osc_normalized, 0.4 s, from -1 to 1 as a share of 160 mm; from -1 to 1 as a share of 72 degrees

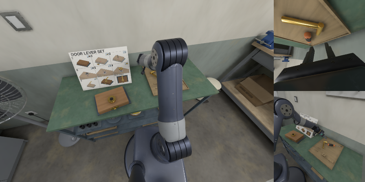R 673 53 900, 59 -43 -69, 35 90 -26, 38. Camera 13 158 1442, 57 3 -82, 6 -100 0

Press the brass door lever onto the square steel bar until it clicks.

[-0.010, 0.012, -0.179, 0.175, -0.078, -0.296, 0.30]
